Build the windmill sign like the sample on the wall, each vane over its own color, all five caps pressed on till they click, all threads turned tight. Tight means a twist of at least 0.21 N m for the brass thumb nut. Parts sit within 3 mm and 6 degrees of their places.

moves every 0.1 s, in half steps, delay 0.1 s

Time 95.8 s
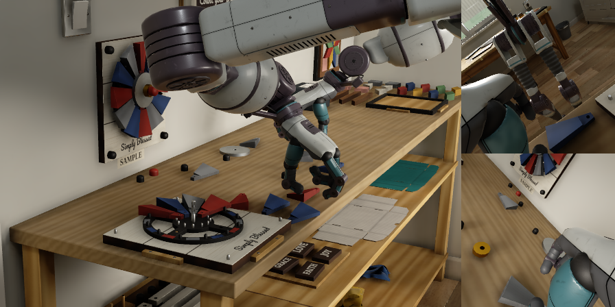C515 R548626724493600500400493498026t524526634i525590635m509554592e678523711 L546627617504600497418505556028t524475633i525409635m509446593e481542542

R500502503 L500500500
hold
hold
hold
R499504482 L488504486500502497500
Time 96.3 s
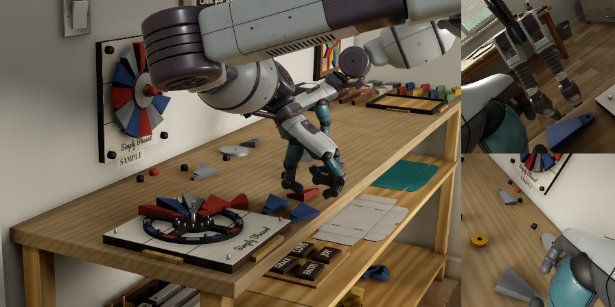C515 R549627727493600500400493497026t524526634i525590635m509554592e678524711 L546627617504600497417505556028t524475633i525409635m509446593e481542542

R500508464 L478510473500504497500
R499518459498498499500 L477520467500506500500
R500526467 L482528474
R500534480 L489534484
R501534493 L495532494498502499500e503510500
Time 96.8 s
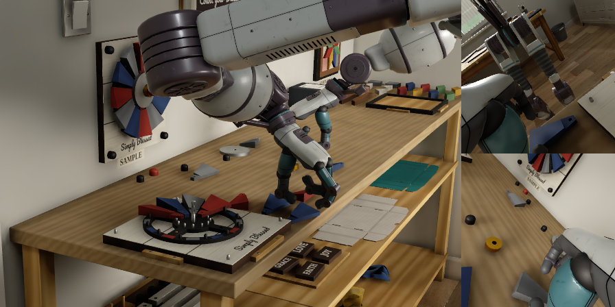C515 R549632719494600499400494496026t524526634i525590635m509554592e678525711 L542631611505600497419506559028t524475633i525409635m509446593e480543537

R498520499 L500520500
L499506502500500500500
R500500500
hold
hold
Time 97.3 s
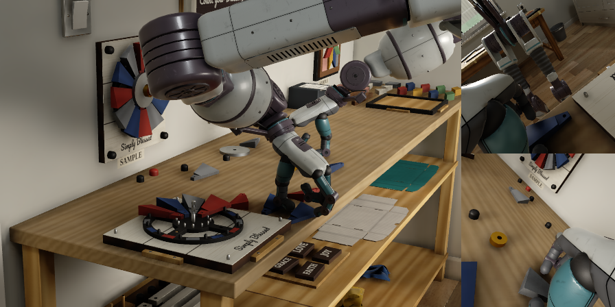C515 R549635719494600499400494496026t524526634i525590635m509554592e677527711 L541634611505600497419506559028t524475633i525409635m509446593e480544536

Rt500502500i500498500 Lt500498500i500502500
Rt500505499i500495500 Lt500495500i501505500
hold
Rt500504500i500495500 Lt500495500i501505500
Ri501495500 Li500505500
Ri501495500 Li500505500
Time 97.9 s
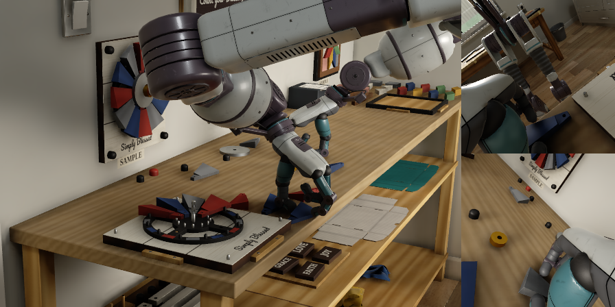C515 R549635719494600499400494496018t524531633i525584635m509554592e677527711 L541634611505600497419506559020t524471633i526415635m509446593e480544536

Rt500499500i500499500 Lt500497500i500505500
Rt501503498i501496498m500500499 Lt501496498i501505498m500500499
Rt501509497i501491496m500500496 Lt501489496i502511495m500501496
Rt501514495i502486494 Lt502484494i503516492
Rm500500496 Lm500500496
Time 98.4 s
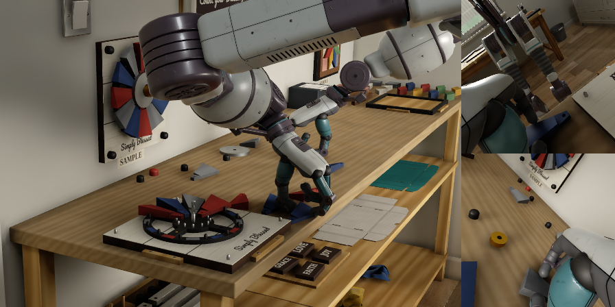C515 R549635719494600499400494496016t524532633i526582635m509554590e677527711 L541634611505600497419506559018t525469633i526417636m509446590e480544536

R500494500t502516494i503483493m500500496 L500496500t501482494i503519492m500500496
R500486500t502516494m500500496 L500488500m500500496
R500474500t502517494i504482492m500500496 L500476500t501484494i503517493m500500496
R498468499m500500496 L500468500t500488495i502513494m500500496
R498478499m500500496 L500476500t500492497i502509496m500500496
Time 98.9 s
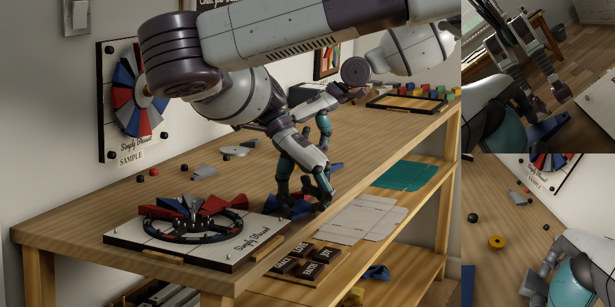C515 R549632719494600499400494496016t524533633i526582636m509554584e678526711 L541631611505600497419506559018t525469634i525417636m509446584e480543536

R500492500i502481490m500500496 Lm500500496
Rm500501497 Lm500499497
hold
L502500501
hold
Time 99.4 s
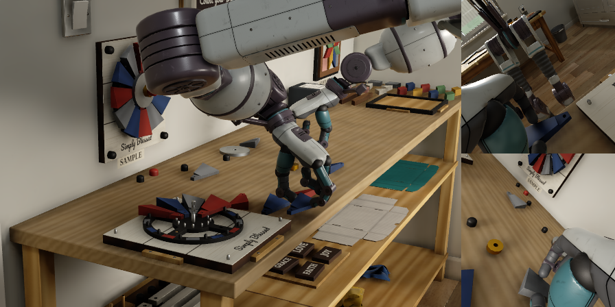C515 R549630719494600499400494496016t524533634i525582636m509555579e678525711 L541629611505600496419506559018t525469634i526417636m509445579e479542536

L503500500
hold
hold
hold
L488482493503504500500
L468464483504510501500e486468476
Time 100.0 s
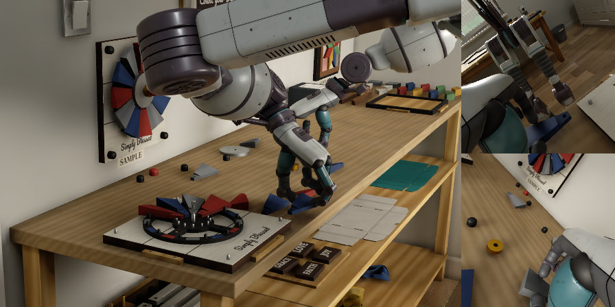C515 R549630719494600499400494496016t524533634i525582636m509555579e678525711 L541629611505600496420506559018t524469634i526417636m509445579e479542536

R500498500 L435456470510518500500e480456454
L410462456514524501500e480456434
L395468449516528499500t500491496i501510495m500499499e481460420
L392470447516528499500t500489496i501512495e487460419
L395482449516528499500t500488495i502514493e492468423
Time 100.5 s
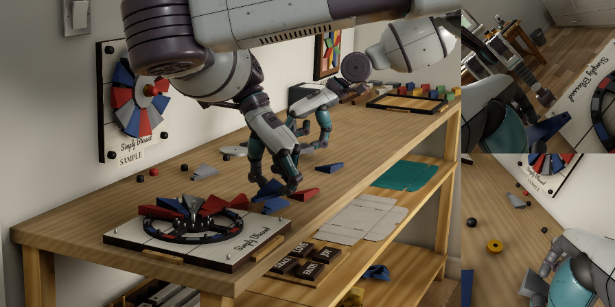C515 R549629719494600499400494496016t524533634i525582636m509555579e678525711 L522619602506600507432499573018t524469634i526417636m509444579e475533522

L403490455514526501500t501486495i503515493e495474431
L430516466510520500500t501484494i503517492e499492456
L459530481504512501500t501482493i503518491
L482526494
Lt501484494i503517492
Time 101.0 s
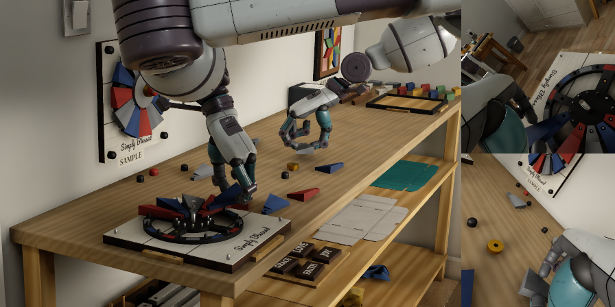C515 R549630719494600499400494496016t524533634i525582636m509555579e678525711 L504621594508599515445492583018t524469634i525417636m509444578e474528508

Lt500488495i502513493
Lt500492497i502509496m500500499
L501502498
L500506497502504501500m500500501
L498510496502508501500m500500501
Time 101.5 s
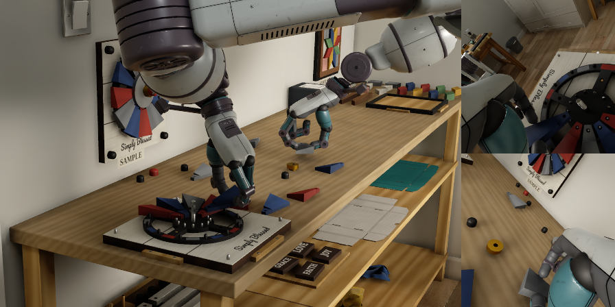C515 R549629719494600499400494496016t524533634i525582636m509555579e679525711 L504622594508599515445492583018t524469634i526417636m509444577e474529508

L498508496502506501500
L500506497
hold
L500502500
hold
